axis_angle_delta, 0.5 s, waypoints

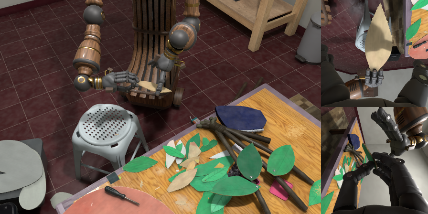R 537 77 271, -32 95 -6, -7 4 100, 0, tips 0 -9 144, 23 4 146, 0 8 147, -23 1 145. L 503 157 270, 18 -41 -89, 94 33 4, 126, tips 0 99 129, 23 -101 129, 0 -99 132, -23 -102 129. Camera 1441 407 1149, -66 -16 -74, -23 97 0

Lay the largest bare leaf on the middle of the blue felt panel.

right position: 0.0 0.0 0.1; rotation: -0.95 -0.31 -0.09 0.5; thumb: 0.0 0.8 -0.3; index: 0.0 -0.2 -0.1; middle: 0.0 -1.0 -0.5; ring: 0.0 0.0 0.0
left position: 0.0 4.1 1.0; rotation: 0.10 0.08 0.99 9.1; thumb: 0.0 0.3 -0.3; index: 0.0 0.1 0.0; middle: 0.0 -0.3 -0.2; ring: 0.0 0.1 0.0
